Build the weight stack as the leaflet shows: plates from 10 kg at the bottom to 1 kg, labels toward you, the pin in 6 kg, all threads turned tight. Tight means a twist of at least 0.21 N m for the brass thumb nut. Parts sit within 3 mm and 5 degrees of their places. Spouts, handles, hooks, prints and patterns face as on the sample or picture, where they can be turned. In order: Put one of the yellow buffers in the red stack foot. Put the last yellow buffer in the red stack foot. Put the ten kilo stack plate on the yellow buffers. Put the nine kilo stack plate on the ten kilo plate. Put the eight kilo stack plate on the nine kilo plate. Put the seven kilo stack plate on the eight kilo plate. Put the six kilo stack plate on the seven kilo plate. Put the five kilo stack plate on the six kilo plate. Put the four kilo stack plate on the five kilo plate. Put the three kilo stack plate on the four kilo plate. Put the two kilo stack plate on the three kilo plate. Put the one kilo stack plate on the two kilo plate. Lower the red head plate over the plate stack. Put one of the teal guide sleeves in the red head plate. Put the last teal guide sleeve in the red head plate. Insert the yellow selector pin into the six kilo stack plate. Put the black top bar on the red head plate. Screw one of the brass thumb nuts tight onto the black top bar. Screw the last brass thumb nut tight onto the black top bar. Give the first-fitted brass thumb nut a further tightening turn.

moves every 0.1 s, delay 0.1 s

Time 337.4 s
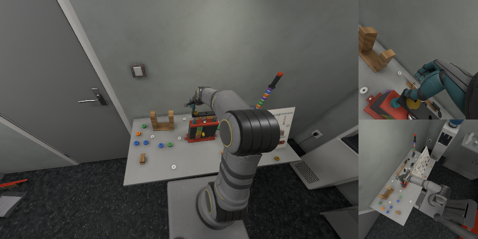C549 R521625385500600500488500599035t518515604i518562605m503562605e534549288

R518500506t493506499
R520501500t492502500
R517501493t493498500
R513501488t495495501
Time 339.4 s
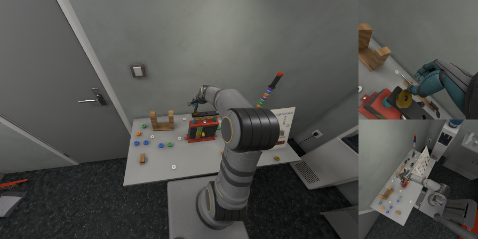C549 R526626386500600500488500599025t517525604i518562605m503562605e535549288

R507501484t493492501
R501501483t496490501
R493500485t499489501
R488500489t502491501
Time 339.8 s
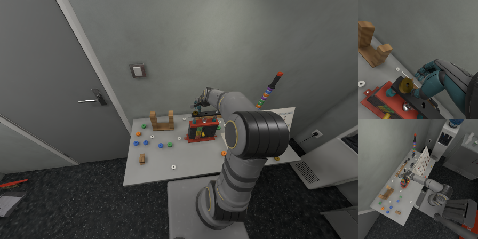C549 R527626380500600500488500599033t507517604i518562605m503562605e535547283

R485500496t504494500
R484500502t506498500
R486500508t505501500
R490500513t505504500
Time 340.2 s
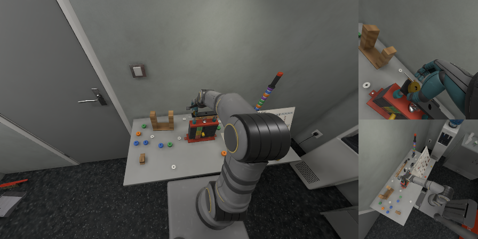C549 R522626380500600500488500599041t512509604i518562605m503562605e534547283

R496500516t503506500
R502500518t501508500
R508500516t499510500
R514500513t497510500
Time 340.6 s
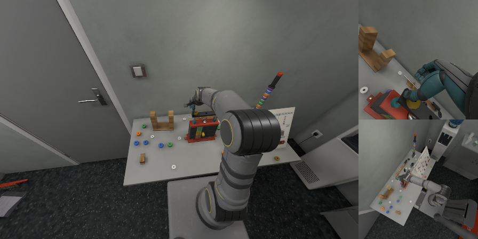C549 R521626385500600500488500599038t518512605i518562605m503562605e534549288

R519500506t494508500
R520500500t492504500
R518501493t492500500
R513501488t493496500
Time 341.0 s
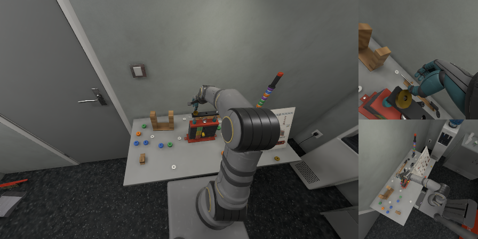C549 R526626386500600500488500599026t515524604i518562605m503562605e535549288

R507501484t495493500
R501501482t497491500
R494501481t500490501
R490500481t503492501
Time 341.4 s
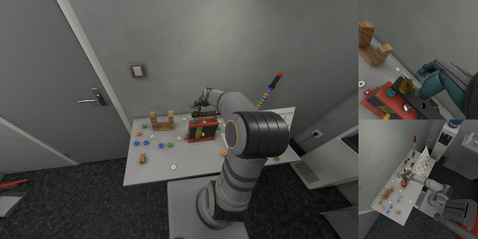C549 R528626381500600500488500599031t507519604i518562605m503562605e535548284

R492500487t504495501
Rt504499500
Rt503501500
Rt502502500
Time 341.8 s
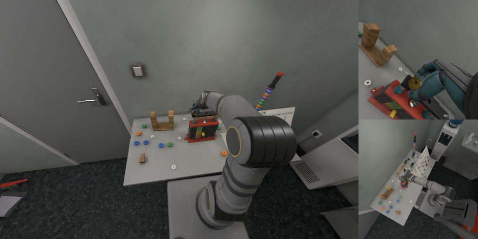C549 R525626377500600500488500599035t512515604i518562605m503562605e535547280

Rt501502500
R500500501
R494499506
R488499511
R487500515
R490500516t500502500
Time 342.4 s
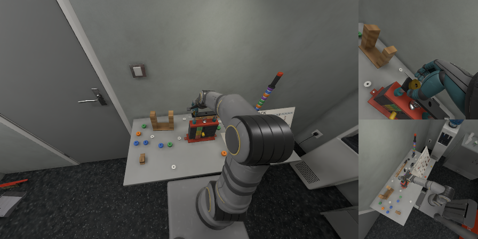C549 R523626378500600500488500599036t513514605i518562605m503562605e534547282

R496500518t500505500
R502500518t499508499
R509500516t498509499
R514500513t495509499
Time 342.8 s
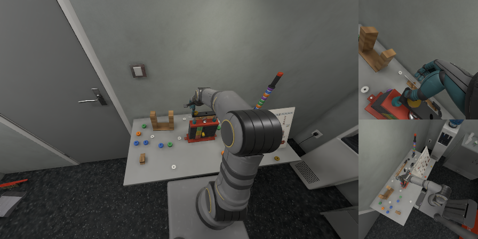C549 R521626384500600499488501599038t516511605i518562605m503562605e534549287

R518500507
R520501500t492502500
R521501492t493498500
R520501487t495496500
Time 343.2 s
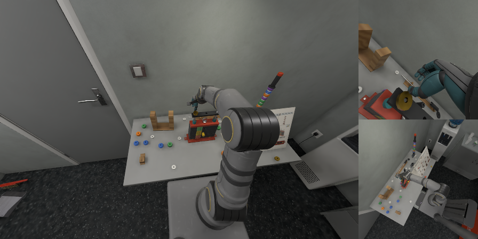C549 R526626386500600500488500599027t512523604i518562605m503562605e536549288

R512499481t499495500
R503499478t502496501
R491499481t503497501
R484500486
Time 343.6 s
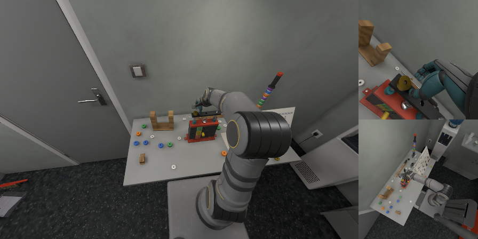C549 R530626380500600500488500599032t510518604i518562605m503562605e536548283

R486500493
R493500497
hold
hold
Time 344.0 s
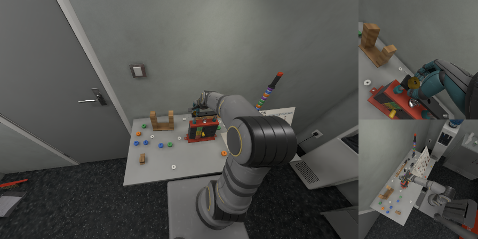C549 R525626377500600500488500599034t512516605i518562605m503562605e535547280

hold
R494500506
R488500512
R486500515
R489500517
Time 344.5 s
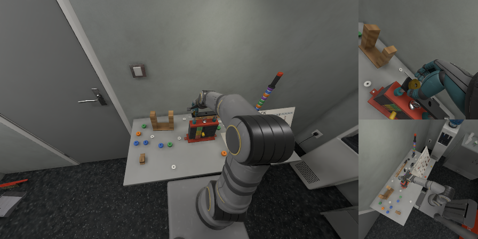C549 R523626378500600500488500599036t512514605i518562605m503562605e535547282

R494500518t502506499
R500500520t501510499
R508500521t499511499
R515500520t496510499
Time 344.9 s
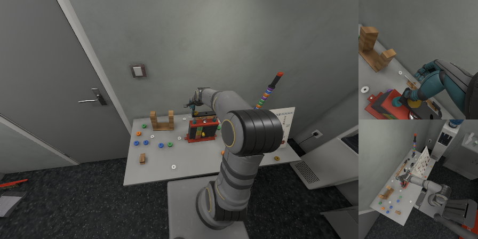C549 R521626385500600499488501599037t517513605i518562605m503562605e535549289

R521500511t495506499
R524500501t497500500
R522499489t499497500
R517500481t500496501
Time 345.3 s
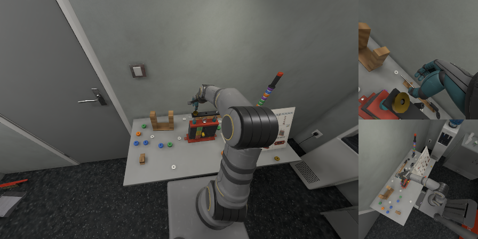C549 R528626388500600500488500599030t512520604i518562605m503562605e537550289

R508500476
R499500475
R489499480
R483499486
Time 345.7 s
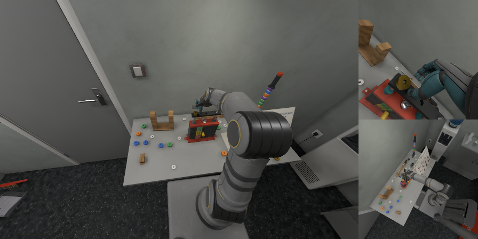C549 R530626380500600500488500599034t512516605i518562605m503562605e536547282

R486500493
hold
R498500500
hold
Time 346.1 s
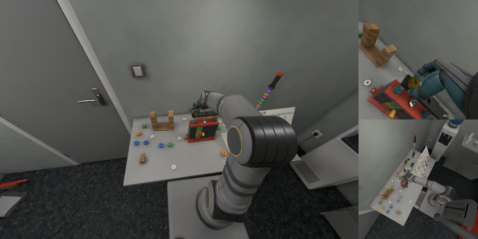C549 R525626377500600500488500599034t512516605i518562605m503562605e535547280

hold
R502487500t500498500i500502500m500502500
R508476498500502500500t500493500i500507500m500507500
R526474491500507500500
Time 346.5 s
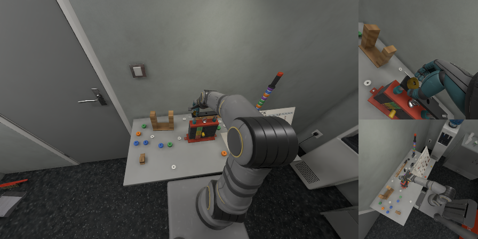C549 R526624377500600500488500599036t512516605i518564605m503564605e535547280

R544481483500511500500
R558490478500515500500
R562495477500516500500
R564501478499516500500
